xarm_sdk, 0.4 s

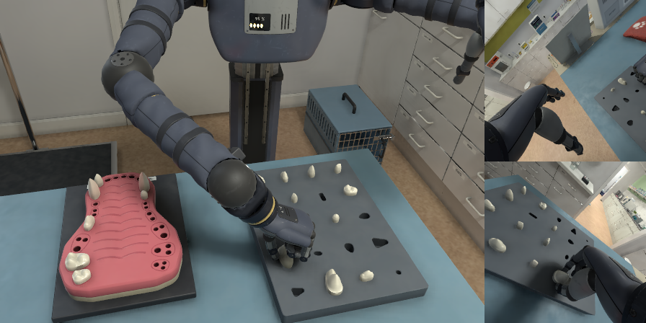R 612 -20 42, 0 0 -100, -6 100 0, 12, tips 15 26 125, 15 64 126, 7 43 74, -10 40 66, -21 39 60. L 545 274 325, 0 0 -100, -100 0 0, 96, tips 15 12 123, 21 -106 124, 4 -106 125, -13 -107 122, -28 -104 102. Base. Camera 1133 -159 682, -77 8 -63, 8 100 2
right.set_servo_cartesian([611.9, -20.1, 41.6, 179.9, -0.3, -176.3])
right.set_gripper_position(109)
right.move_thumb(15.1, 26.5, 125.1)
right.move_index(15.1, 64.4, 126.1)
right.move_middle(6.6, 43.2, 74.2)
right.move_ring(-10.2, 40.2, 65.7)
right.move_little(-21.3, 38.9, 59.6)
left.set_servo_cartesian([545.3, 273.9, 324.6, -180.0, 0.0, -90.0])
left.set_gripper_position(850)
left.move_thumb(15.1, 12.0, 123.1)
left.move_index(21.1, -105.6, 124.2)
left.move_middle(4.0, -106.2, 125.3)
left.move_ring(-12.5, -106.9, 121.5)
left.move_little(-28.1, -104.4, 102.2)
base.move(0.0, 0.0, 0.0)

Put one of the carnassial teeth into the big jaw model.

right.set_servo_cartesian([612.1, -20.9, 47.9, 180.0, -0.3, -176.3])
right.set_gripper_position(0)
right.move_thumb(15.4, 33.8, 123.4)
right.move_index(16.0, 58.4, 124.4)
right.move_middle(6.7, 43.3, 69.0)
right.move_ring(-10.2, 40.2, 60.8)
right.move_little(-20.2, 39.0, 54.9)
left.set_servo_cartesian([545.9, 273.7, 324.4, -180.0, 0.0, -90.0])
base.move(0.1, 0.0, 0.0)
